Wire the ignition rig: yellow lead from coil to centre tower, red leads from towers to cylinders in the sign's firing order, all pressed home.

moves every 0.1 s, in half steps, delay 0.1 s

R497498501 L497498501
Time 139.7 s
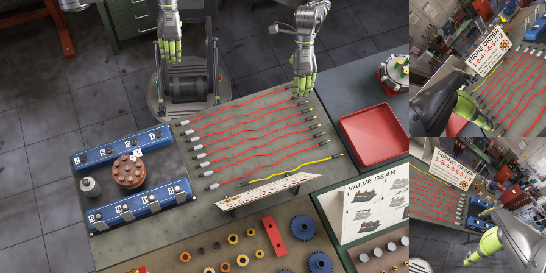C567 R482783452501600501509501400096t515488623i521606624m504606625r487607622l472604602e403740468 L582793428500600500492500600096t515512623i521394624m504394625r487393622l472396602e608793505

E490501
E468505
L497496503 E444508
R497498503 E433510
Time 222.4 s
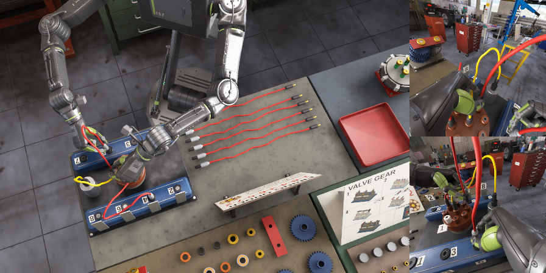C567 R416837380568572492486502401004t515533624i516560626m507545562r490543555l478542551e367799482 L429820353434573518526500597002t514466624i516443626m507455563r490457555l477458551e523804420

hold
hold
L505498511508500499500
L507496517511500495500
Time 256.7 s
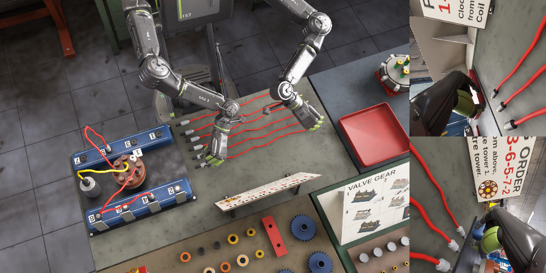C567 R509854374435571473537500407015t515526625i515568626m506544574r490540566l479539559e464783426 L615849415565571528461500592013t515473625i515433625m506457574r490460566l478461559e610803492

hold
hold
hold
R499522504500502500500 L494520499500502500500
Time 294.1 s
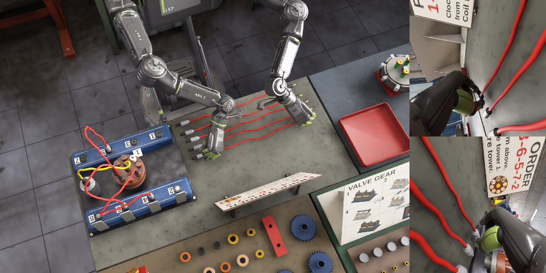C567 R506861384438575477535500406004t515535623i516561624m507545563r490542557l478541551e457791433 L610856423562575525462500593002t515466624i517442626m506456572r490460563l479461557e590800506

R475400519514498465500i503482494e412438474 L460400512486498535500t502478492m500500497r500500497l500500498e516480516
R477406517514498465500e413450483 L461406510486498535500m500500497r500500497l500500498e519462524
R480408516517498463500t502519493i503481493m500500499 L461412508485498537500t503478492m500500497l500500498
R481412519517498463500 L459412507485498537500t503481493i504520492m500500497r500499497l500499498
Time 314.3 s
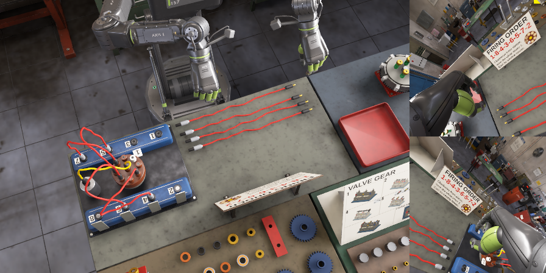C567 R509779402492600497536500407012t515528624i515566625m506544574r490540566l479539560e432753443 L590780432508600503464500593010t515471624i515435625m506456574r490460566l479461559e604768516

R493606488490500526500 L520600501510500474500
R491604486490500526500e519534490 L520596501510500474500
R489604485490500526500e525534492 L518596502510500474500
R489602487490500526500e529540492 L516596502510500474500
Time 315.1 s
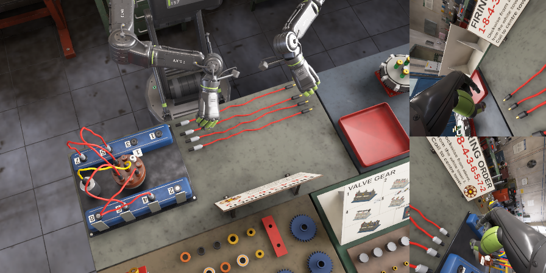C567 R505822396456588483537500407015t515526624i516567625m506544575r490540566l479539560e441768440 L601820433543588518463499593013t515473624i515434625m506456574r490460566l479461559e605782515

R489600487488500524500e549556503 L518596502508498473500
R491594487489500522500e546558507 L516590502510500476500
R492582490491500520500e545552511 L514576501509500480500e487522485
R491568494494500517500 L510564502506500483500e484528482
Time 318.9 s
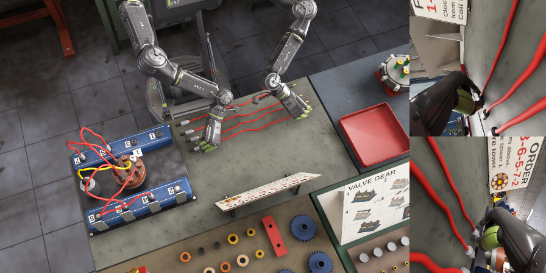C567 R503864392434571475535499406003t514534625i515561626m506544571r490540563l479539557e459794444 L607860431566571526462501593002t515465624i516440626m506456572r490460564l479460558e598800507

R478414507510500474500m500500497r500500497l500500498e427434470 L475410502490500526500m500500497r500500497l501500498e527456525
R473392508512500466500t502519493i503480493m500500497r500500497l500500498e412424471 L465390500488502534500t502483494i503517493m500500497r500500497l501499498e528450529
R474396512513500464500t503521492i504478491m500500497l500500498e410438482 L461396501487502536500t502486495i500515494m500500497r500500497l501499498e523454526
R477404511513500462500t503523491i504476490m500500497r500501497l500501498e414454490 L461404501487500536500t502488496i499513495m500500497l500500498
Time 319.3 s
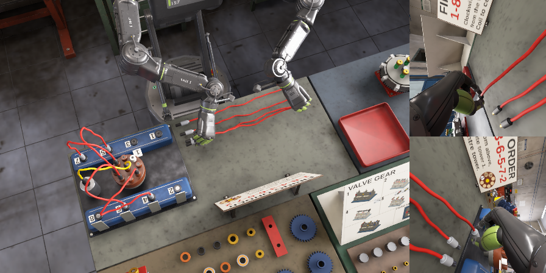C567 R500848394449584480535499406003t514535624i515560626m506544568r490540560l479539554e446783439 L601844432550584521463499593001t515465624i518441626m506456568r490460560l479460555e602792512

R479410509513500462500t504524490i505475489m500500497l500501498e417464496 L463410499487500536500t502491497i500511496m500500497r500499497l500500498
R481412510515502464500m500500497e423468502 L462412497487502536500i502510497m500500497l500500498
R483412510515502464500t506521492i499477490m500500497r499501499l500501499e426472507 L460412496487502536500m500500497
R483412512513500464500t508523491i504475489m500501498l500501499e434478509 L457412498487500536500t503489497m500499498r499499498l500499499
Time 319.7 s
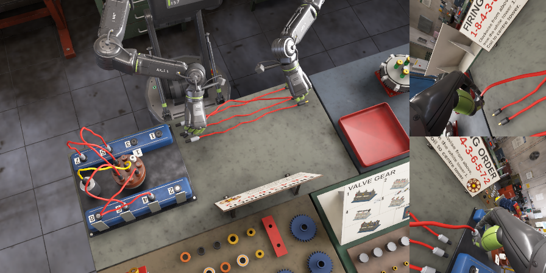C567 R497829396474596490534499406002t511535624i515560626m506545564r490541557l479541552e427774438 L592826431526596511465499594002t515466624i516441626m506456565r490459557l479460552e606785517

R485412513513500462500t507522492i504478491r500501499e433480513 L455412497487500536500m500499498l500499499
R487412513513500462500t506515495i503485495r500501499l500501499 L451414497487500536500r499499499
R488412514513502464500t504512496i502488496 L450414494487502536500
R492414515513502464500t502513496r500502499 L450418494487502536500
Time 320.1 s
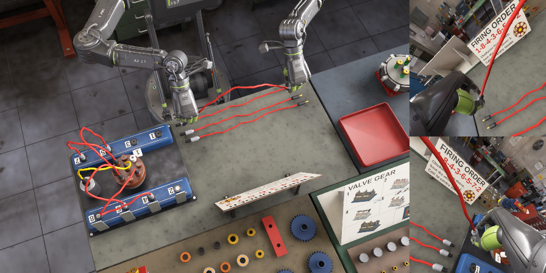C567 R495811398501600499533498406004t516534625i516560626m506545563r490542556l478542551e413769441 L581808430500600502465498594003t516465624i516441626m506455562r490458556l478459551e607780519

R494418515513500464500 L448420494487500538500
R496426516513500464500t500513496 L446430493487500538500
R498432516513500462500 L442436492485502537500
R500440516513500462500e471500511 L440444492485502536500
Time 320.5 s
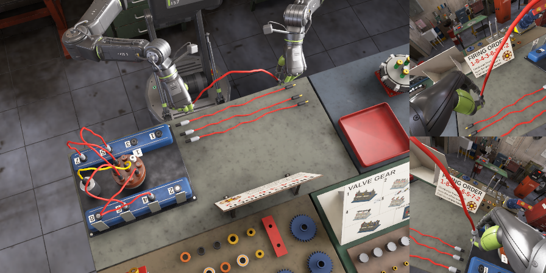C567 R495794401527596508532499405004t516534624i515560626m506545563r490543555l478542551e404768444 L569792428472596492467498594003t516465624i516441626m506455562r490458556l478459551e606778517

R502448519513500464500e471506511 L438450491487500536500
R506454520513500464500e475514508 L434458490487500536500
R507460520515500463500e478520507 L434464490487502536500
R507462520513500464500 L434468490485502536500
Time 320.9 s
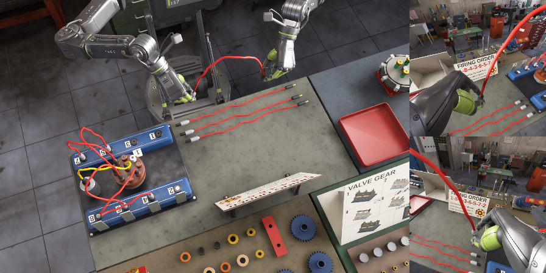C567 R497782405552584517532499405004t516534624i515560626m506545563r490543555l478542551e397770446 L554781425448584483468499595003t516465624i516441626m506455562r490458556l478459551e605779515

R506466520512500466500 L439472489488502534500
R503478513507500479500 L462480495492502523500
hold
R501496502500500498500
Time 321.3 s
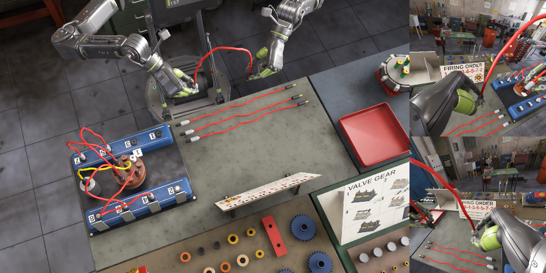C567 R499777408567571522531500405004t516534624i515560626m506545563r490543555l478542551e393773448 L543776423433571479470499595003t516465624i516441626m506455562r490458556l478459551e604783513

hold
hold
hold
R499500504
L499500504
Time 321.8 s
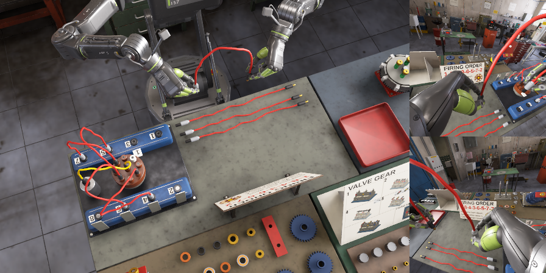C567 R499776408567570522531500405004t516534624i515560626m506545563r490543555l478542551e393773448 L544776423432571479470499595003t516465624i516441626m506455562r490458556l478459551e604783513

hold
Lt500490497r500499500
Rt500513496
hold
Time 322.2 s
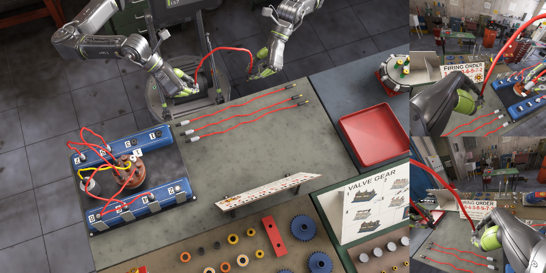C567 R499777408567570522531500405004t516534624i515560626m506545563r490543555l478542551e393773448 L544777423433571479470499595003t516465624i516441626m506455562r490458556l478459551e604783513

B501500498
B503499490
B506498479
B509497468
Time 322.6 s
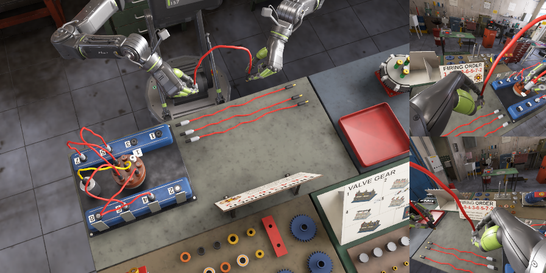C567 R498776408568571521530500405004t515534624i515560626m506545563r490543555l478542551e392773448 L543777422432571480471500596003t516465624i516441626m506455562r490457556l478459551e604783512

B513496458
B516495448
B518494440
B519493434
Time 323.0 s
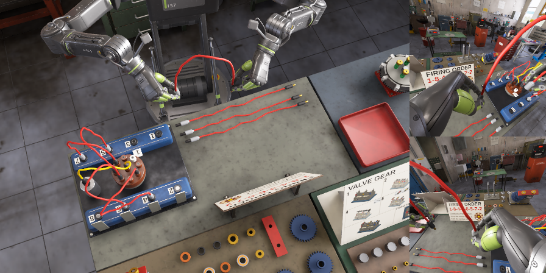C567 R481777401570571513518500402004t515534624i515560626m506545563r490543555l478542551e381773454 L528777410430571488482499598003t516465624i516441626m506455562r490457556l478459551e599783491

B521492428
B522492424
B523492421
B523491419
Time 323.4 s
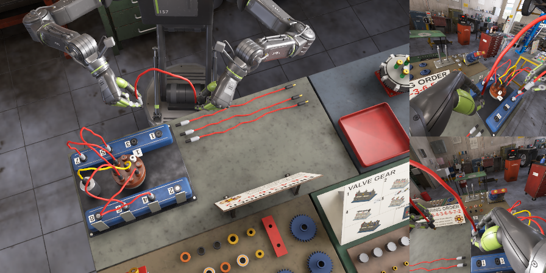C567 R450777394571570498497500400004t515534624i515560626m506545563r490543555l478542551e364773467 L498777393429571503503499600003t516465624i516441626m506455562r490457556l478459551e585783458

B523491420
B523492423
L499496504498498501500 B522492426
B520493431
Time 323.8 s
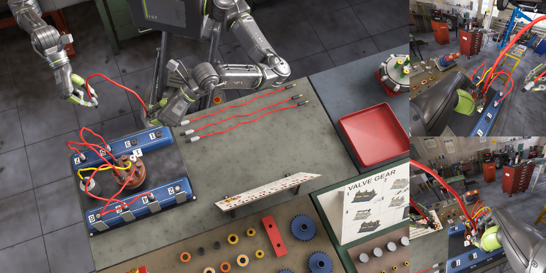C567 R415777395569570482474500403004t515534624i515560626m506545563r490543555l478542551e348773486 L460777383432571520527499596003t516465624i516441626m506455562r490457556l478459551e561783425

B518494439
B516495447
B513495455
B510496464
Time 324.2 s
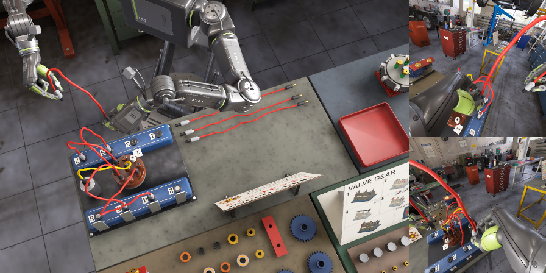C567 R387777401564570469456500410004t515534624i515560626m506545563r490543555l478542551e339773504 L430777380437571531544500590003t516465624i516441626m506455562r490457556l478459551e537783404

L502498503 B507498475
B504499486
Lt502490497
hold
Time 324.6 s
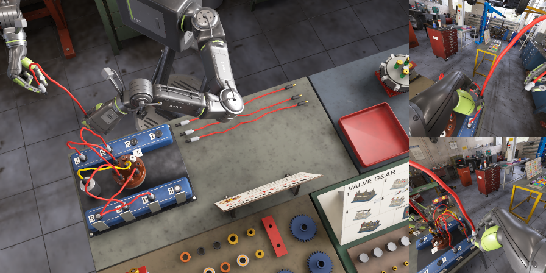C567 R376777406561570464449500414004t515534624i515560626m506545563r490543555l478542551e336773512 L416777382439571536551500586003t516465624i516441626m506455562r490457556l478459551e525783396

hold
hold
hold
hold
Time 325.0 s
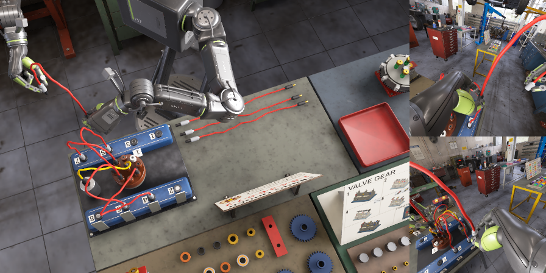C567 R377776406561570464449500414004t515534624i515560626m506545563r490543555l478542551e336773512 L417777382439571536551500586003t516465624i516441626m506455562r490457556l478459551e525783396

hold
hold
R547508501501502502500 L537498486498504501500
R594520497502504503500 L571498469497508500500
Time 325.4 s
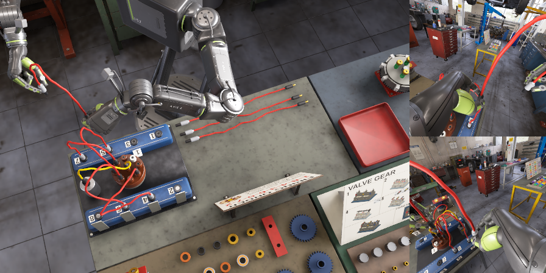C567 R376777406561570464449500414004t515534624i515560626m506545563r490543555l478542551e336773512 L417777382439571536551500586003t516465624i516441626m506455562r490457556l478459551e525783396

R617526493502506503500t501514496i503486496 L590498461497508500500t501488496i501512496
R617524493502506503500t500513496i502487496 L588498462497508500500t501490497i501510497
R612528492502506503500 L583500461499510498500
R606532491503506500500t501512497e534488427 L576502459499510498500
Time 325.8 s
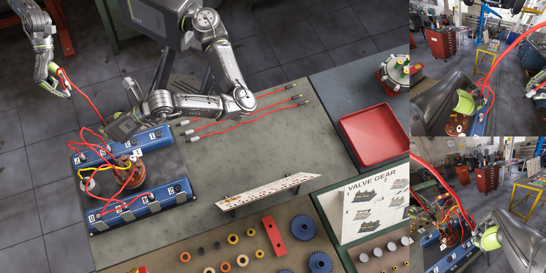C567 R398782405558572463446500416004t514534624i516560626m506545563r490543555l478542551e339772502 L433777374441571538556502583003t516465624i516441626m506455562r490457556l478459551e536785400

R602538489503506500500e540488425 L569506452497510500500
R599544484501506502500 L563510443497512500500
R591554477501506502500 L552516431499512498500
R581562469501506502500 L539522423499512498500t501489496i502512496
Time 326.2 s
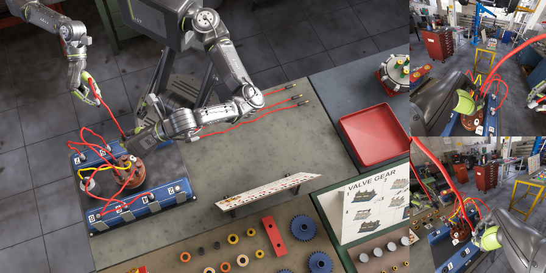C567 R420790401556573462442501418004t513534625i515560626m506545563r490543555l478542551e348770486 L449778363445572542563502578003t516465624i516440626m506455562r490457556l478459551e542786402

R569574466500506500500 L525530424499512498500
R556584468t503513496e550546445 L514538429499512498500t501486495i502514495
R540596477500504500500t503514495i502486495e537552462 L505548445499510498500t502484495i503516494
R524600485t503516494i503483494e527560476 L500556466499506498500t502482494i503518493e467508491
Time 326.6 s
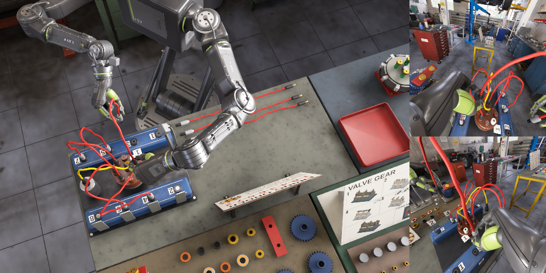C567 R436806394555574460440502420004t513534625i515560626m506545563r490543555l478542551e359778471 L455785346449572547570502572002t516465624i516441626m506455562r490457556l478459551e533787398

R512602496t502514495i502486495e516564488 L496558483t502480493i503520492e484516499
R503592500497500500500t502514496e507558500 L495552496t503478491i503523490e496520501
R500576503t502512496i502487496 L494548502t502482493i503519493e500522503
R497554502 L497532502t502488496i502513496r500499499l500499499
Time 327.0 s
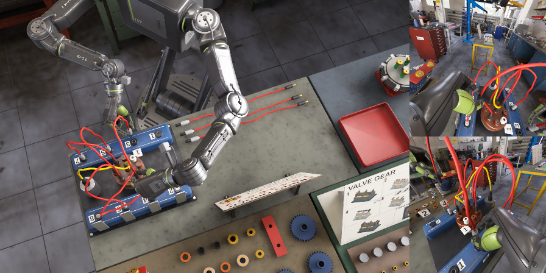C567 R440828392554574459439502421004t514534624i515560626m506545563r490543555l478542551e363790469 L455797341451572548572502570002t516464624i516441626m506455562r490457556l478459551e529790397

R498528504t502513496 L498516504t502491497i498511496
L500502503
R500498503
hold
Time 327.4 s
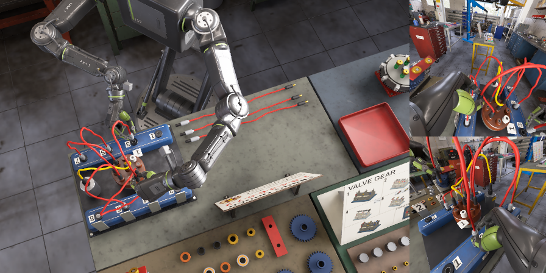C567 R440835392554573459438501421004t514534624i515560626m506545563r490543555l478542551e363795470 L455802341451572548571502570002t516465624i516440626m506455562r490457555l478458550e530792398

hold
hold
R500496503 L496496505
R498494504 L497494507
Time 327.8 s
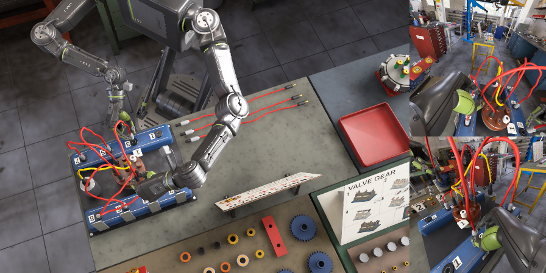C567 R440835392554573459438501421004t514534624i515560626m506545563r490543555l478542551e363795470 L455802341451573548571502570002t516465624i516440626m506455562r490457555l478458550e529792398

L497494507
hold
R500498503
hold
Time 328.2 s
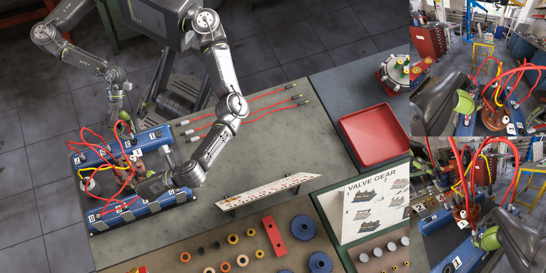C567 R440835392554573459438501421004t514534624i515560626m506545563r490543555l478542551e363795470 L454801341451573548571502570002t516465624i516440626m506455562r490457555l478458550e530792398

L496510501501502502500
L488536494503504505500
L484560492507506507500
L484566494507506507500
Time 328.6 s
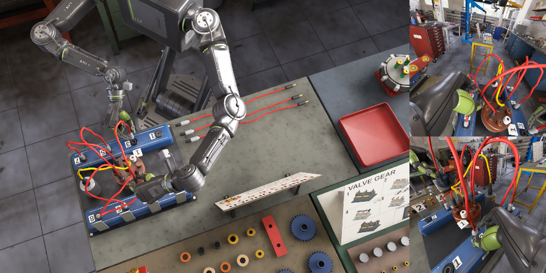C567 R440835392554573459438501421004t514534624i515560626m506545563r490543555l478542551e363795470 L453807340450570550573503569002t516465624i516440626m506455562r490457555l478458550e527793398

L484560499t503488497i502513496
L490548503501500502500t503486496i502515495
L495532506t502490497i501511497
L496518508
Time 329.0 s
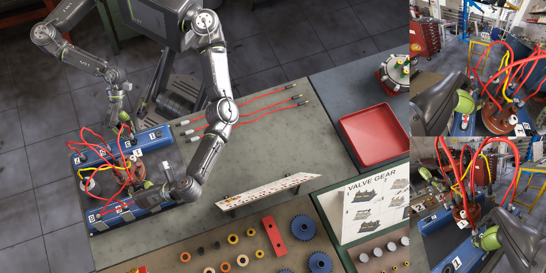C567 R440835392554573459438502421004t514534624i515560626m506545563r490543555l478542551e363795470 L450819339449567554574502567002t516465624i516441626m506455562r490457555l478458550e522799397

L490506514
L483498524
L480494531
L479494532
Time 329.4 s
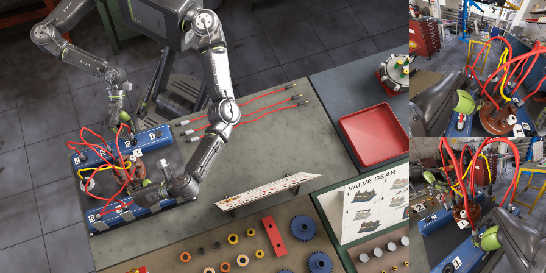C567 R440835392554573459438501421004t514534624i515560626m506545563r490543555l478542551e363795470 L447821342449567554574502567002t516465624i515440626m506455562r490457555l478458550e523801398

L480494531e515504504
L482494530t500490497i502513495
L486494525
hold
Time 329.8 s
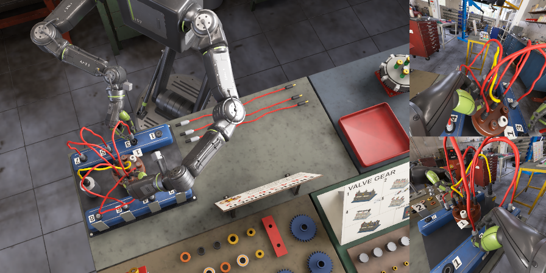C567 R440835392554573459438502421004t514534624i515560626m506545563r490543555l478542551e363795470 L443820348449567554574502567002t516465624i516440626m506455562r490457555l478458550e528803400

hold
L499498506t501489497i502514496
Lt501487496i503516495
Lt501489497i502514496
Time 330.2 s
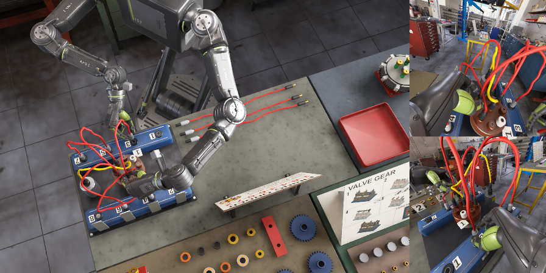C567 R440835392554573459438501421004t514534624i515560626m506545563r490543555l478542551e363795470 L443820348449567554574502567002t515465624i516440626m506455562r490457555l478458550e528803400

Lt501490497i502513496
hold
hold
L499494506493500490500
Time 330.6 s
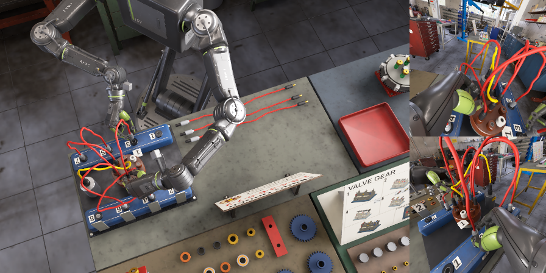C567 R440835392554573459438501421004t514534624i515560626m506545563r490543555l478542551e363795470 L443820348449567554574502567002t514465624i515440626m506455562r490457555l478458550e528803400

L497490507487500482500
L497490507490500485500t502487496i503516494
L499496506t502485495i503518493
Lt503488496i503516494
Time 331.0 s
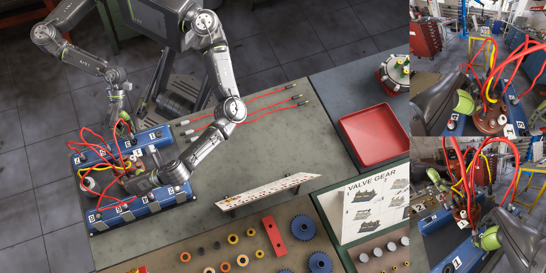C567 R440835392554573459438501421004t514534624i515560626m506545563r490543555l478542551e363795470 L443820349456575550574499567002t514465624i516441626m506455562r490457555l478458550e529801399

Lt502490497i502513496
L499498506t503487496i503515495
Lt502488496i502514495
hold
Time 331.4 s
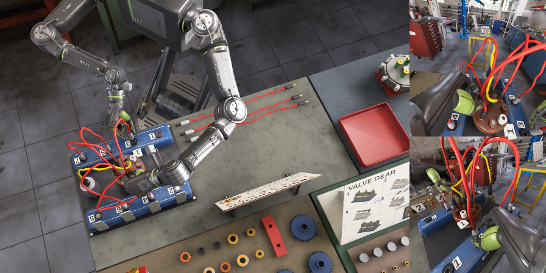C567 R440835392554573459438502421004t514534624i515560626m506545563r490543555l478542551e363795470 L443820349456575550574499567002t514465624i516441626m506455562r490457555l478458550e529801399

Lt503486496i502517494
R500498503 Lt503483494i503520492
R501502502 L500500503t503481493i503522491
R502506503 L500502503t503479492i504524490
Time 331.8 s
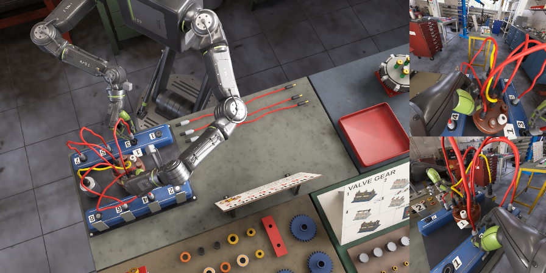C567 R440835392554573459438501421004t514534624i515560626m506545563r490543555l478542551e363795470 L443820349456575550574500567002t514465624i516441626m506455562r490457555l478458550e529801400

R502508503 Lt504478491i505525489
R502508503 Lt503484495i503518493
R500506503 Lt502490497i502513496
R500506503
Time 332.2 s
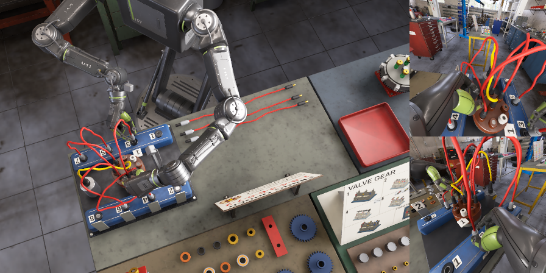C567 R441837392554573459438502421004t514534624i515560626m506545563r490543555l478542551e363797469 L443821348456575550574500567002t514464624i516441626m506455562r490457555l478458550e529801400

R497504502 L500500503
R500504503 L500502503
R500504503 L498504504
R500506503 L498504504
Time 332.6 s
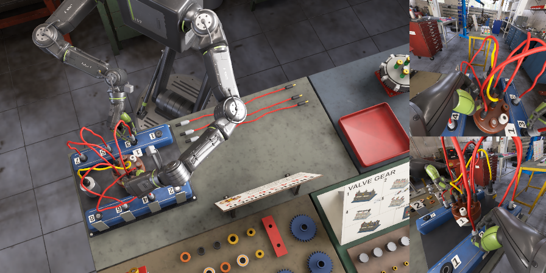C567 R440839391554573459438501421004t514534624i515560626m506545563r490543555l478542551e364798470 L443821348456575550574500567002t514465624i516441626m506455562r490457555l478458550e529801400

R498502504 L499504506
R498498504 L499502506
R500494503
L500500503t503487496i503516494
